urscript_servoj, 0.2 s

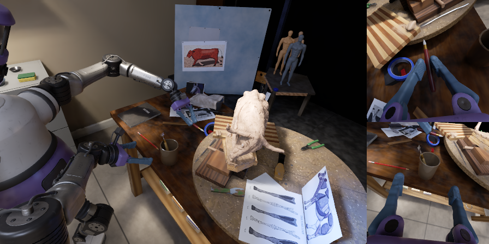R joints 99 4 -110 117 22 -55 -83, 409 157 135, 56 66 -50, 76 -65 0, 100. L joints 82 78 -91 92 -56 35 -46, 580 415 120, 63 -51 -59, -63 -78 0, 11. Torso joints 162. Camera 638 -400 736, -10 79 -60, 99 15 4
servoj([1.7364, 0.0756, -1.9217, 2.0348, 0.3887, -0.9618, -1.4541]) # right
rq_move(0) # right
servoj([1.4274, 1.3578, -1.5958, 1.6002, -0.9695, 0.6105, -0.8115]) # left
rq_move(226) # left
set_torso([0.162])

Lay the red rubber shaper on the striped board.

servoj([1.7333, 0.0752, -1.9236, 2.0334, 0.3854, -0.9611, -1.4534]) # right
servoj([1.5169, 1.2838, -1.5966, 1.5127, -1.0669, 0.6516, -0.6510]) # left
rq_move(238) # left
set_torso([0.163])
